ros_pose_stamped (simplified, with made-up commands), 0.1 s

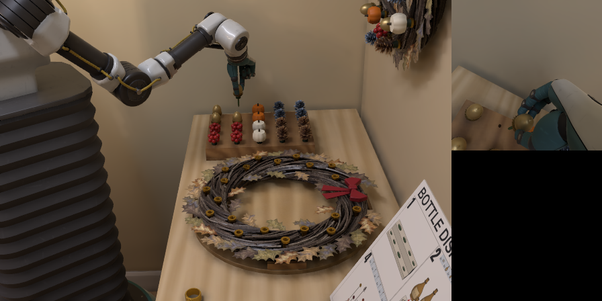R 601 -79 101, 1 0 -100, 68 73 1, 19, tips 15 30 124, 25 63 126, 6 64 125, -9 40 60, -21 40 54. Base. Camera -231 -1381 721, 45 76 -47, 84 -54 -6
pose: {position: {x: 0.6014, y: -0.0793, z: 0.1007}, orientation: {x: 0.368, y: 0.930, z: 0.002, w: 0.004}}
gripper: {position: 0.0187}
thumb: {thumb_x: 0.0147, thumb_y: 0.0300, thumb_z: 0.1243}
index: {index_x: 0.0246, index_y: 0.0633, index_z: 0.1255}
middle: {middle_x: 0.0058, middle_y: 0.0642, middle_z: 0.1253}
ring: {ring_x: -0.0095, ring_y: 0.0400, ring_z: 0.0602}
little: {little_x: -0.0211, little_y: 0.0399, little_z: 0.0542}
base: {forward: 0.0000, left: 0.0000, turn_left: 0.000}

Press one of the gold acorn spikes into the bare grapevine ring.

pose: {position: {x: 0.5883, y: -0.1293, z: 0.1211}, orientation: {x: 0.416, y: 0.909, z: -0.002, w: 0.001}}
gripper: {position: 0.0042}
thumb: {thumb_x: 0.0177, thumb_y: 0.0600, thumb_z: 0.1113}
index: {index_x: 0.0208, index_y: 0.0464, index_z: 0.1194}
middle: {middle_x: 0.0058, middle_y: 0.0492, middle_z: 0.1183}
ring: {ring_x: -0.0095, ring_y: 0.0410, ring_z: 0.0572}
little: {little_x: -0.0211, little_y: 0.0409, little_z: 0.0522}
base: {forward: 0.0001, left: 0.0001, turn_left: 0.000}
